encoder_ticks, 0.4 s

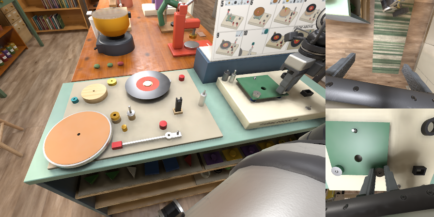R joints 96 116 -92 103 -92 94 -5, 214 -581 77, 0 0 -100, -14 -99 0, 21. L joints 144 85 -115 125 111 -111 103, 290 350 210, 0 0 -100, -87 50 0, 110. Torso joints 323. Base. Head -32 48. Camera 107 -42 395, 57 -35 -74, -53 -85 0
3139,3367,1007,3224,1005,3121,1996,21,3690,3015,742,3467,3315,782,3221,110,323,0,0,2048,1684,2593

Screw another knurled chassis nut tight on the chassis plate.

3166,3368,986,3224,995,3127,2608,11,3688,3017,740,3470,3311,785,3221,110,326,0,0,2048,1686,2593
